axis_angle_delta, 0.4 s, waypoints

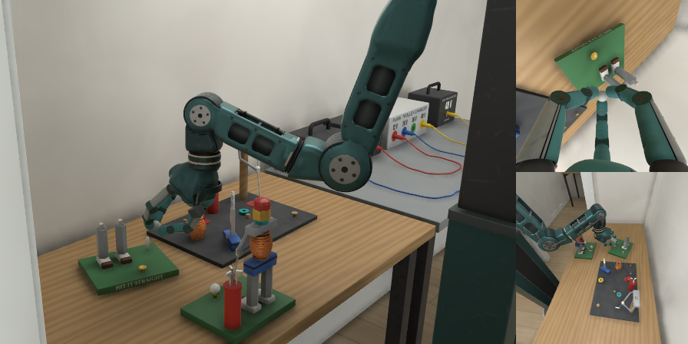R 456 217 102, 56 30 -77, 73 26 63, 14, tips 0 -15 152, 13 8 152, -13 8 152. Camera -384 936 606, 60 -72 -34, -77 -64 2

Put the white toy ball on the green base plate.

position: -0.1 1.8 -0.7; rotation: 0.28 0.51 -0.82 36.4; gripper: 0.0; thumb: 0.0 0.4 -0.2; index: -0.7 -0.4 -0.3; middle: 0.6 -0.3 -0.3
